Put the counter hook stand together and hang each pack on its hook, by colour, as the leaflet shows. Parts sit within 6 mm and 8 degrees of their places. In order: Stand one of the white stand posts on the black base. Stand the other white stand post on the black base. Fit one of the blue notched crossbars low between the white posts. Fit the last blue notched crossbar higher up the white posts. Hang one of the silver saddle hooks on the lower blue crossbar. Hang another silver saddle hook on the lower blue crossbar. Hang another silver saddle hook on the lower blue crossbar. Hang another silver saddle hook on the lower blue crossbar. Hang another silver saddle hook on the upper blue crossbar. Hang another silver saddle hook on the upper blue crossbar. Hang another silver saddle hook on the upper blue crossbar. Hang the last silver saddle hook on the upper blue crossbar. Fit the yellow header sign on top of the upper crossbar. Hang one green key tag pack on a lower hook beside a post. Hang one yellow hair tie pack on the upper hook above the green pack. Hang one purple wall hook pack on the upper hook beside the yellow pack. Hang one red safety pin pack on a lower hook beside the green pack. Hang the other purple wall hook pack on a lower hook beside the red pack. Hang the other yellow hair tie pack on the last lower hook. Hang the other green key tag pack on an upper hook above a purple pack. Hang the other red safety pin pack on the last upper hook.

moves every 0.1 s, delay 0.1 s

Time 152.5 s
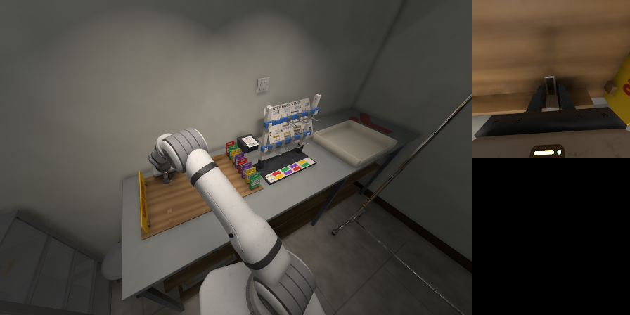C541 R400672406483593533411500455029e465562335 E486541

hold
R500500499500500500470
hold
R500500500
hold
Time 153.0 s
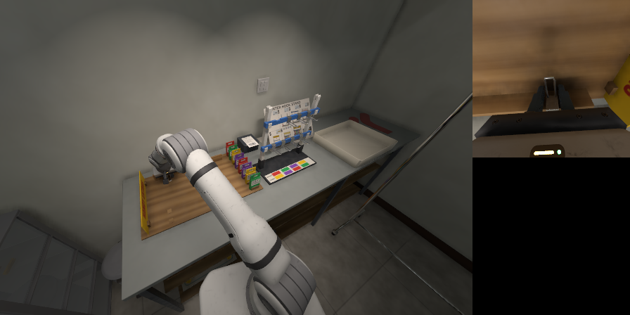C541 R400672406483593533411500455022e465563335 E486541

hold
hold
R501496500
R501488500
R501478500
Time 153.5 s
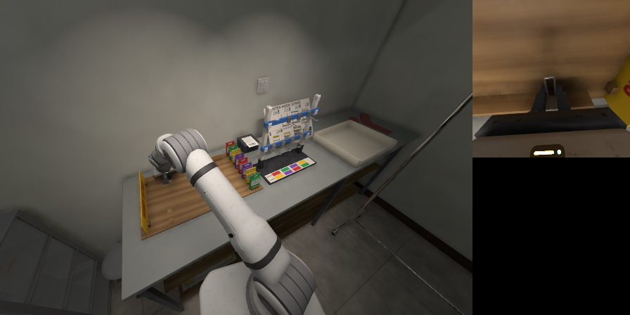C541 R400672406483593532411500455018e465562335 E486541

R503470500
R512465501
R526463503
R538464503
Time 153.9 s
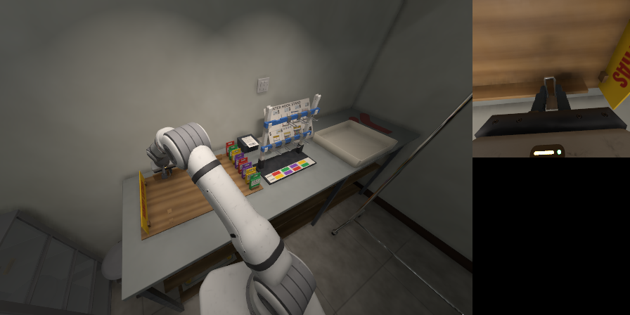C541 R403660406483593533411500455018e469556333 E486541

R545467503
R548471502499500499500
R549474502
R550476501
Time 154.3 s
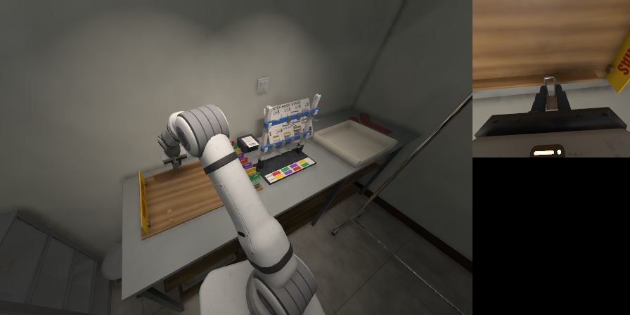C541 R420646408483593533411500455018e482543329 E486541

R551476500
R551477499499500500500
R551477499
R551478498
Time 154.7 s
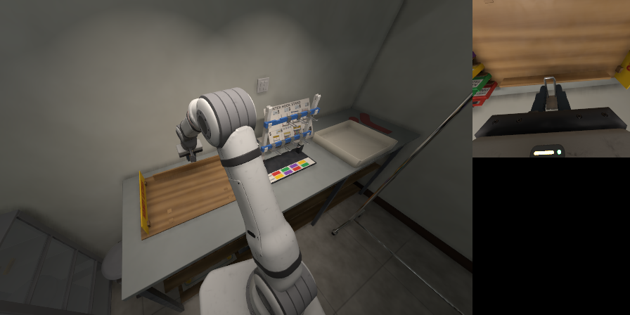C541 R441637408483593532411499455018e495533324 E486541

R551478497500500499500
R551478497
R551478497499500499500
R552478496
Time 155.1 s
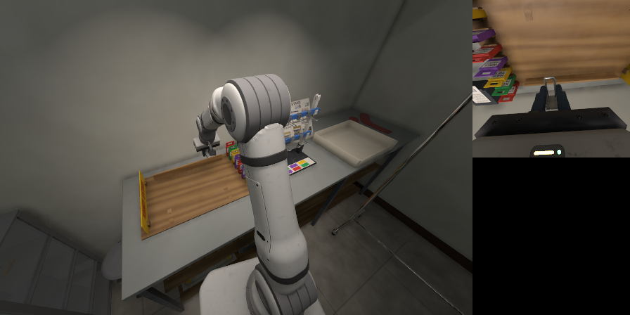C541 R462627407483593532411499454018e507525317 E486541

R552479495
R551478495
R551478496
R551478496500499499500
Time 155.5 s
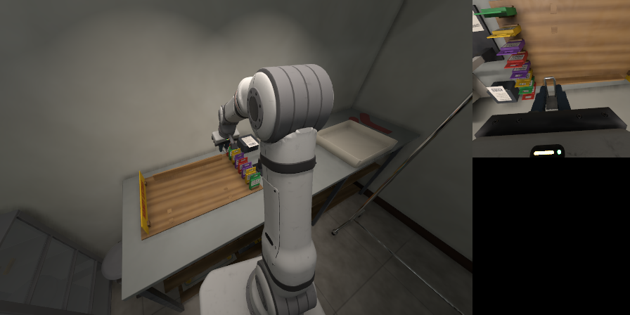C541 R484618406483594531411499454018e517520308 E486541

R551478496
R551478496
R551477497
R551477498499500499500
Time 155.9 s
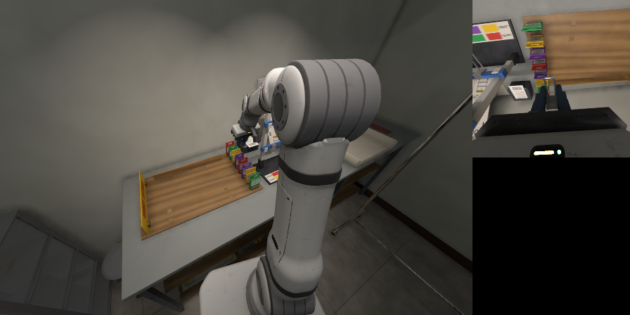C541 R505609404483594531412499453018e524518301 E486541

R551477499
R551478501
R551478504
R550479509
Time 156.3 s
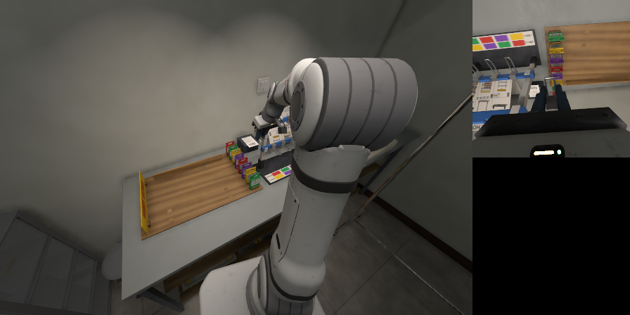C541 R524601404483594530412499453018e529517298 E486541

R549481514
R546484521
R541489528
R529497533500499500500
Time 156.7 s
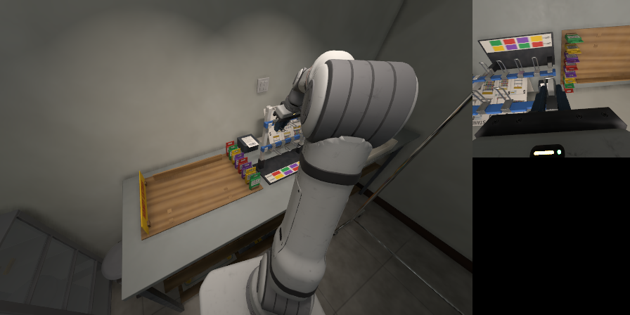C541 R547591410483594530412499453018e534519304 E486541

R513505534
R501509528
R495509520
R495506511
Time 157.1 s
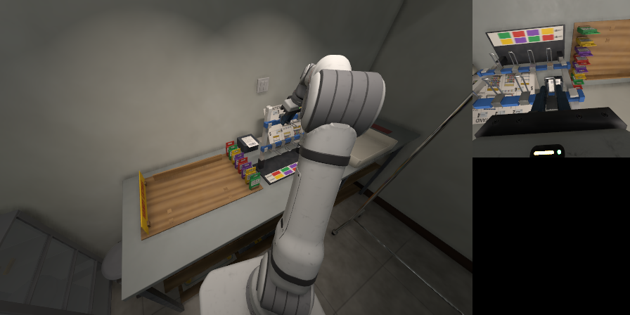C541 R554592421483594529412499452018e539524317 E486541

hold
hold
R500499499
hold
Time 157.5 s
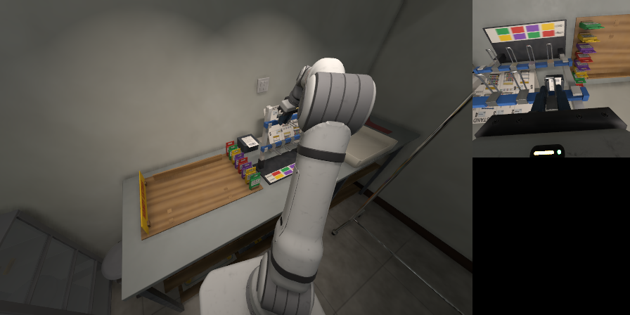C541 R553594426483594530412499452018e539525319 E486541

R499501501500500499500
R499502502500500498500
R498504502500501497500
R498505502
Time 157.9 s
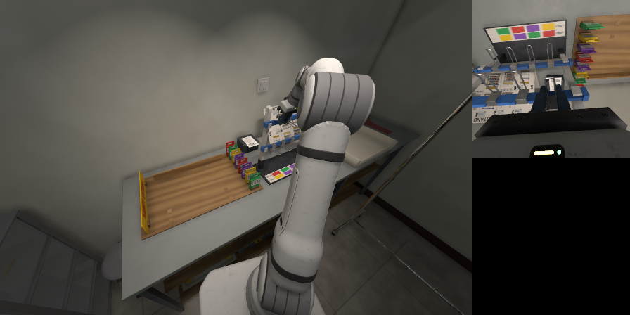C541 R553594426484594530412500452018e539525320 E486541

R499505502
R500505501
R500506500
R500506500
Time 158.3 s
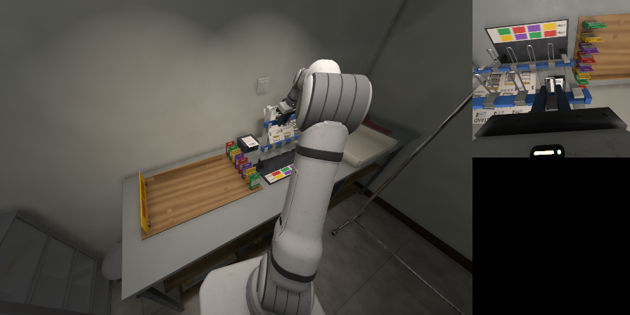C541 R552597427486594530412502453018e538526320 E486541

R500506500
R500506500
R500506500
R500505500
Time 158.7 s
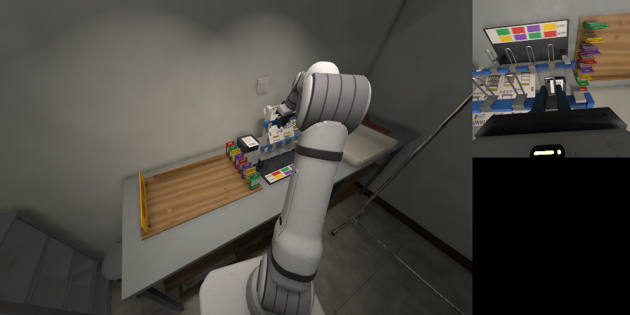C541 R552599427486594530412502453018e538526321 E486541

R500505500
R500505499
hold
hold
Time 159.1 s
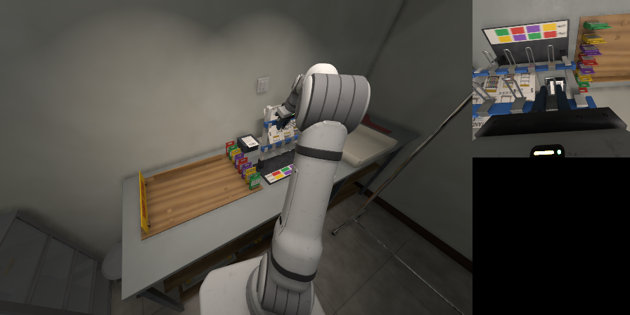C541 R552602427486594530412502453018e538526321 E486541

hold
R500501500500500500517
hold
hold
hold
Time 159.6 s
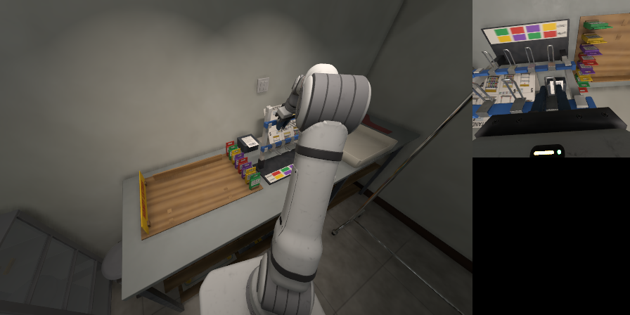C541 R552602427486594530412502453023e538526321 E486541

hold
R500499500
R500499500
R501493498
R502485495
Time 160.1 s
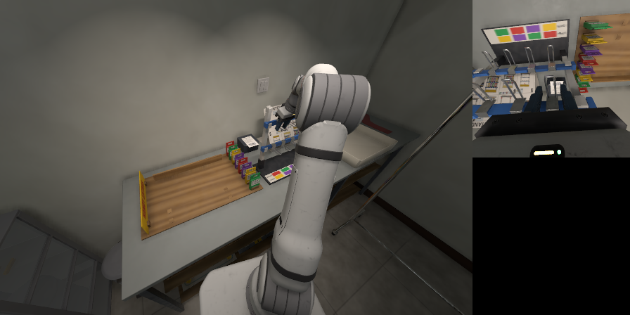C541 R552602427486594530412502453035e538526321 E486541

R501479490
R498478486500499500494
R488479478501499500500
R475482470501500499500
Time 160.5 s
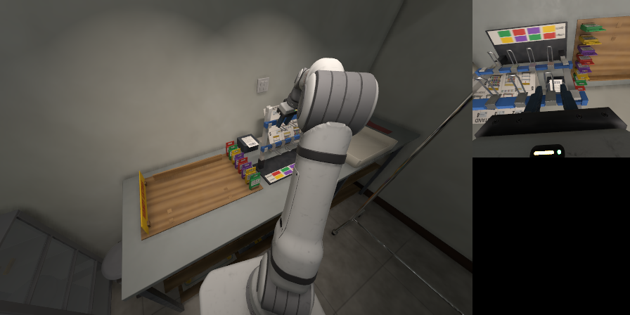C541 R552594423486594530412502453035e538524317 E486541

R462490467501501499500
R454499470501502498500
R451508474501502498500
R449512477502502499500
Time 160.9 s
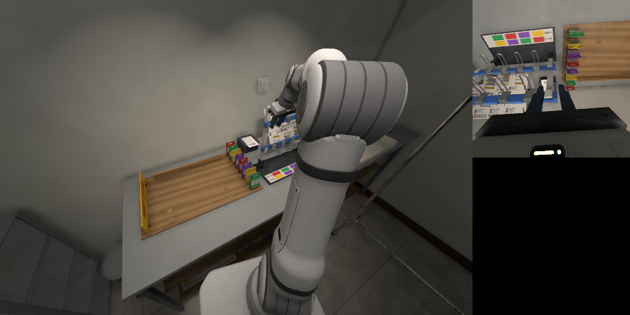C541 R538590411488594532411505454029e531518302 E486541

R448515478502502499500
R448517480501502500500
R448518481501502500500
R449518481502501500500
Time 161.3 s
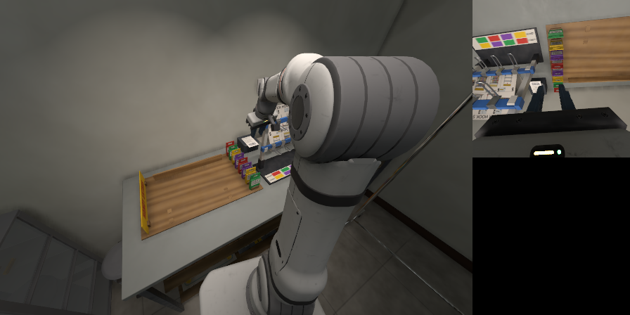C541 R517596401491593535410508457029e526516292 E486541

R449518480503501501500
R449518481
R448519481502501502500
R448519481502501502500
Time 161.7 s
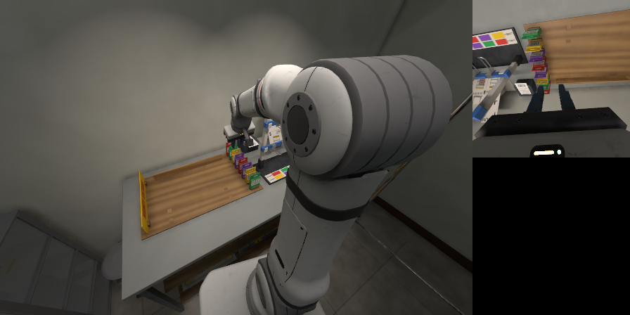C541 R496604393492592538409509459029e523515288 E486541

R448519480503500502500
R448518481503500502500
R448519481503500502500
R448519481503500503500
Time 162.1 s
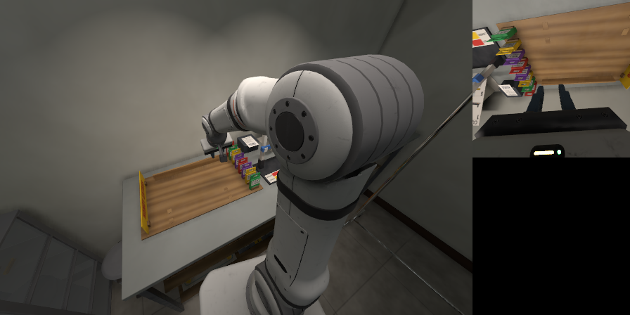C541 R474612385490590542409509460029e519515288 E486541

R448519480503500503500
R448519480503499503500
R448518480503499503500
R448518480503499504500
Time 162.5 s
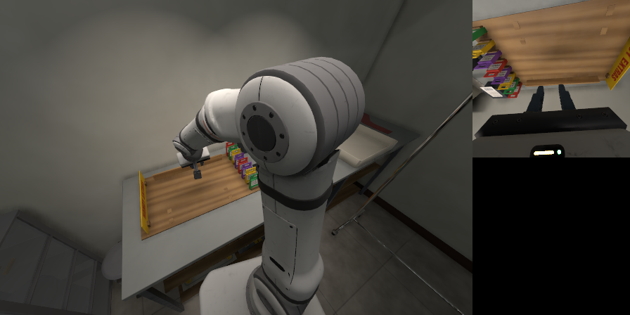C541 R455619377488588546408508461029e512517292 E486541

R448518479504499504500
R448519479504499504500
R447519480504498504500
R448519481504498505500
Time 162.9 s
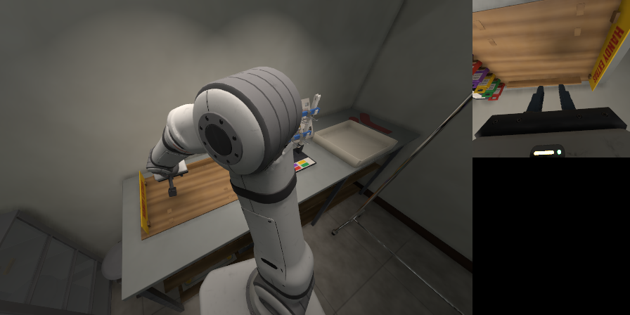C541 R431627367483584551409506460029e500520295 E486541

R448520481504498505500
R448520482504498505500
R448522484504498505500
R449524487504498505500
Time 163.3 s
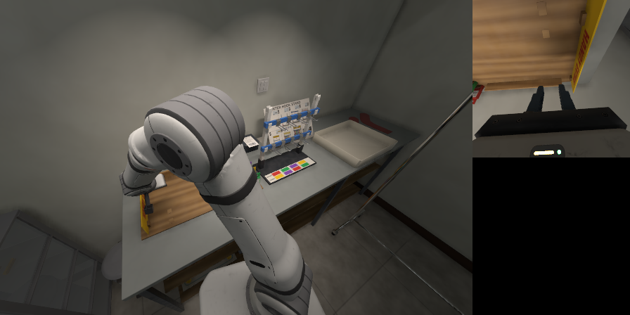C541 R409636359476580555409502458029e484526297 E486541

R455526494504498504500
R463528503503498503500
R476524509502499502500
R488517511
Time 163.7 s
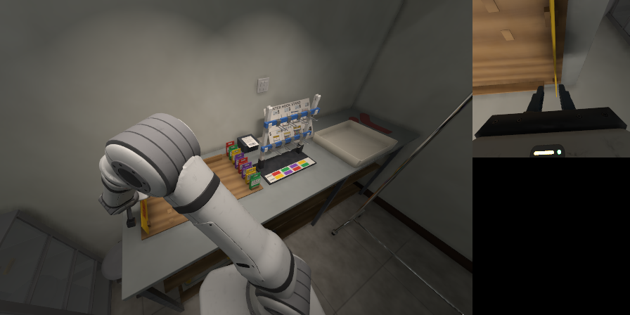C541 R390647356471576559411500455029e468536299 E486541

R496508508
hold
hold
hold
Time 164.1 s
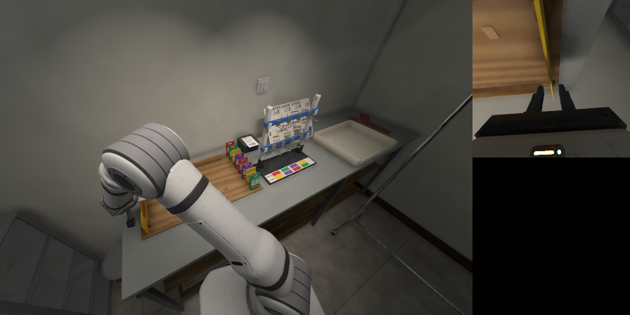C541 R387652359470575559411500455029e464540301 E486541

hold
R498506505
R496513510500500500484
R493520515
R492521517
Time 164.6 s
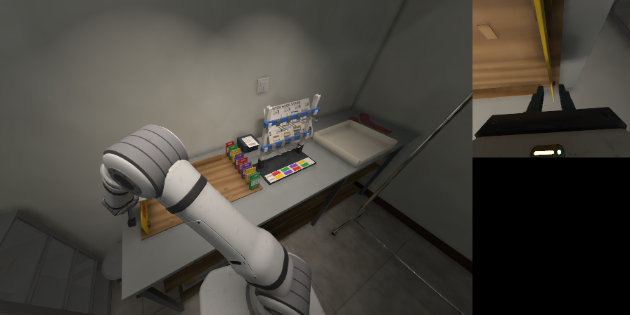C541 R386653360470575559411500455029e462542303 E486541

R493518514
R495512510
R497506505
hold
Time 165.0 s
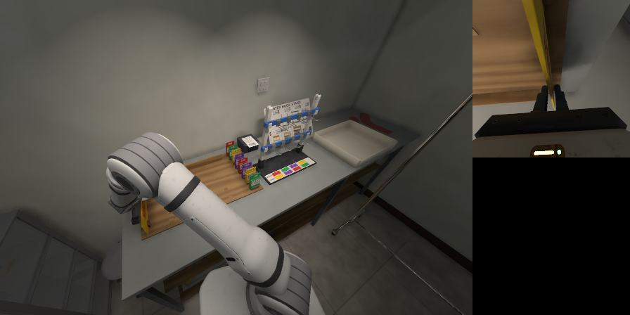C541 R383661366470575559411500455013e458549307 E486541

hold
R501500500500500500486
hold
hold
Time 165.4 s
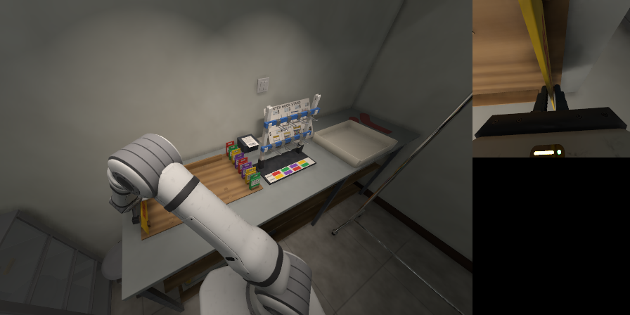C541 R383662367470575559411499455011e457549307 E486541

hold
R500498500
R500491500
R500482500
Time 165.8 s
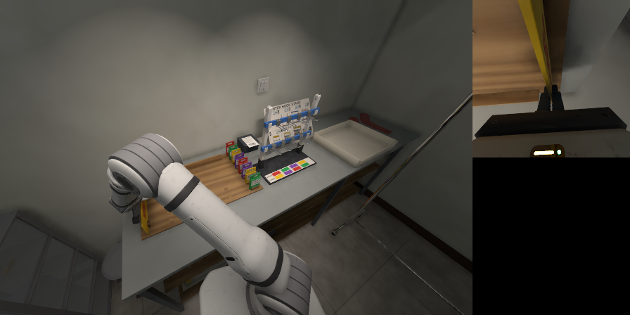C541 R383662367470575559411500455003e457549307 E486541

R502472500
R505465502500501500500
R514459508499505500500
R525457514499508499500
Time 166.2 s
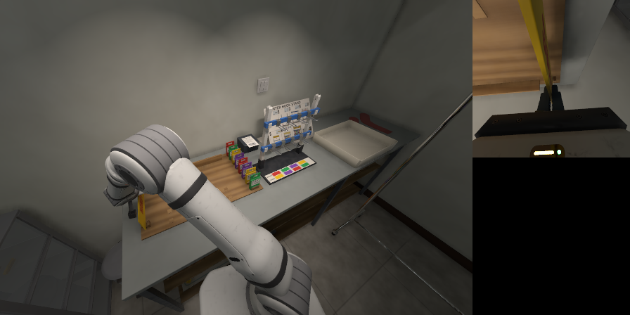C541 R383652367470575559410499456003e462543305 E486541

R534458518499510499500
R538461521499511500500
R541464522499511500500
R543467523499512500500
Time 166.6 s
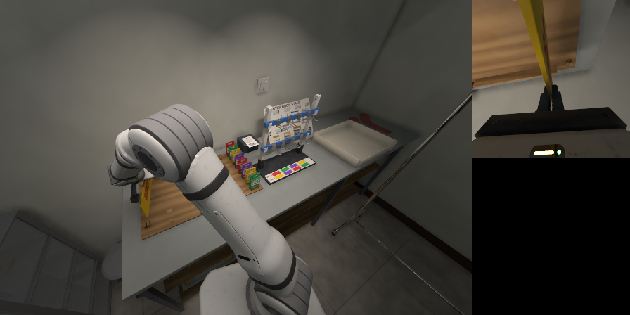C541 R398633376479576561405499470003e474534304 E486541

R544468523499512499500
R545470523499512499500
R546470523499511500500
R546470523499511500500
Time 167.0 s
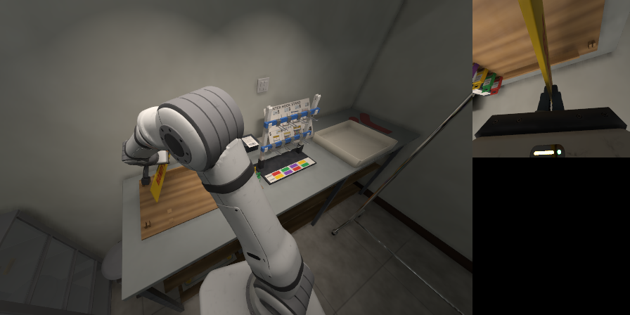C541 R416620385490577563401499486003e486527303 E486541

R546470522500512500500
R546471522500512499500
R546471522500511499500
R547471522501511500500
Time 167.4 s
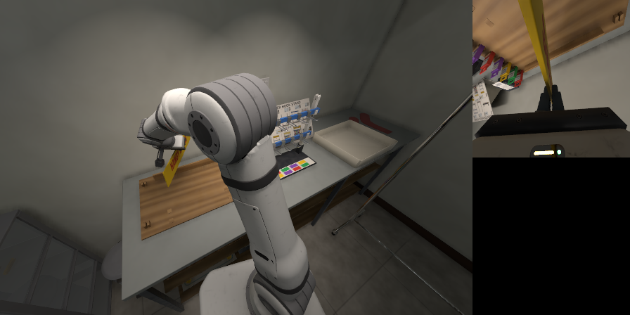C541 R433609394499578563400499500003e497523302 E486541

R547472522501511500500
R547472521501511499500
R547472521501511499500
R547471521501511500500
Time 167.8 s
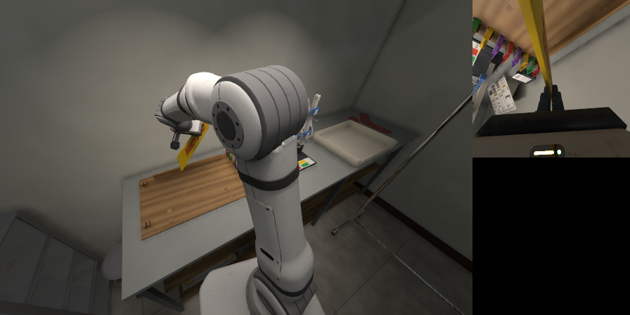C541 R455596404511577563402499518003e505520301 E486541

R548471521501511500500
R547471521501511499500
R547472520501511499500
R548472519502511499500
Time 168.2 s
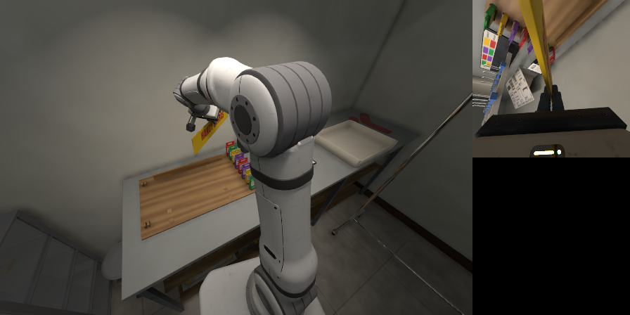C541 R472585412519577561405499531003e510519300 E486541

R549472519502510499500
R548472519502510499500
R548473519502510499500
R548473519502510499500
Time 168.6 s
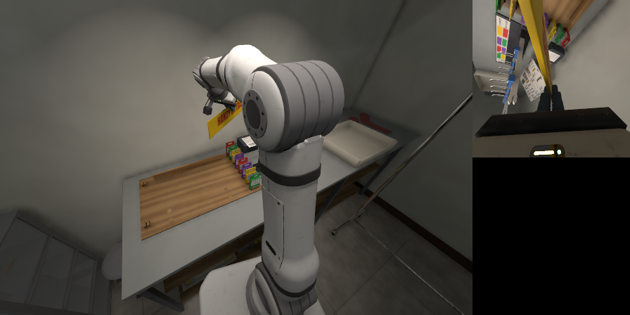C541 R495572422530575559411499547003e514519302 E486541

R549473518502510500500
R549473518502510500500
R549474518502510499500
R549475518502510498500
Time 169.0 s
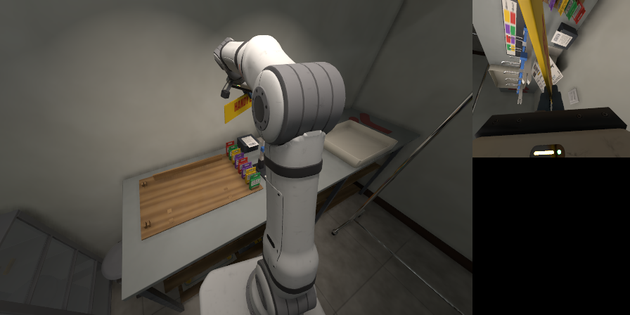C541 R513563429537574556418497557003e518520306 E486541

R550476518502510499500
R551476517502510499500
R552478517502511499500
R552481517501511499500
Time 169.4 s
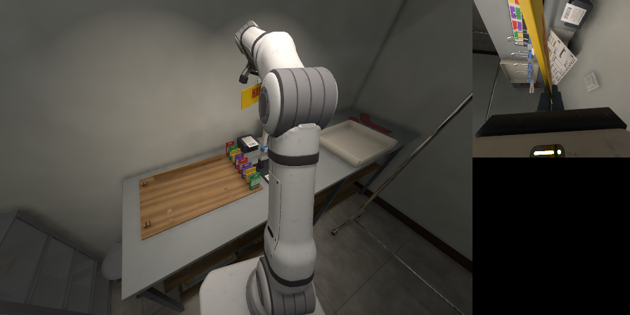C541 R536551437547572551428497570003e521523315 E486541

R553486518500511499500
R554491517500511499500
R553501517499511500500
R548510516497511501500
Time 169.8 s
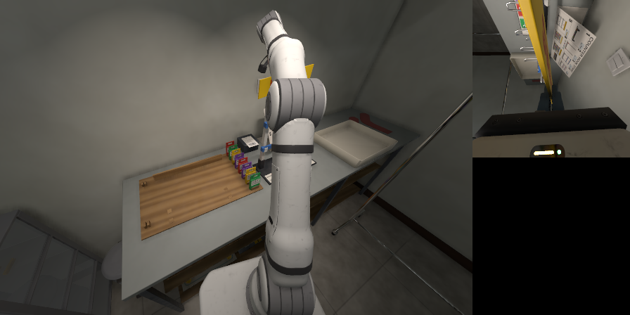C541 R559546445555572543441497580003e526530329 E486541

R536519512497510501500
R522524508497508500500
R509520502
R502516500500502500500
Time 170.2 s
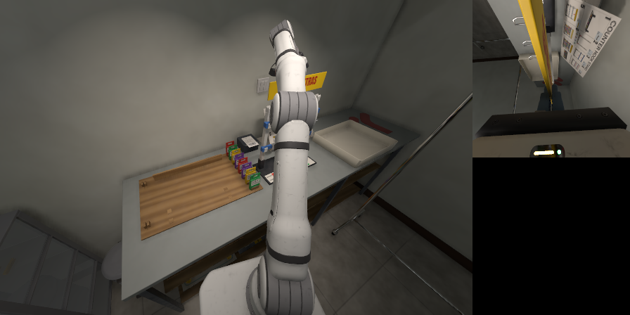C541 R572554449559574532452501588003e532540342 E486541

R500509499
hold
hold
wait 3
R500501500
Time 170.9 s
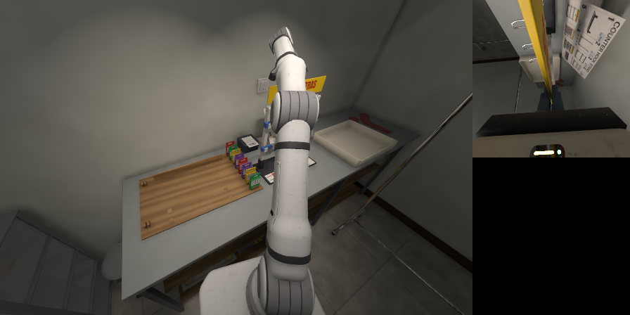C541 R572558450559574532452500588003e532539342 E486541

R500503499
R500505499
R500505498
R500506499499500501500
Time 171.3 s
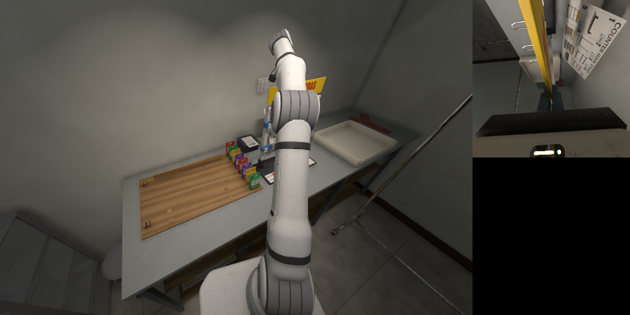C541 R572559449559574532452500588003e532539341 E486541

R500506499
R500506500
R500505500
R500505500
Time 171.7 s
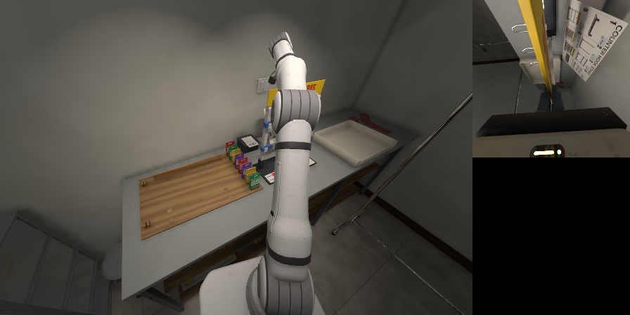C541 R572562449558575531452501588003e532538340 E486541

R500506500
R500506500
R500505499
R500505499
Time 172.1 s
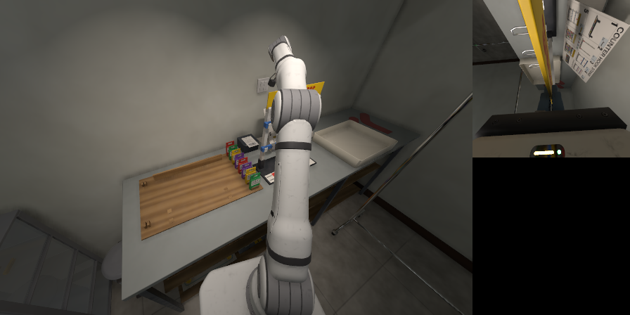C541 R572564449558575531452501588003e532538340 E486541

R500505500
R500505500
R500506500
R500506499
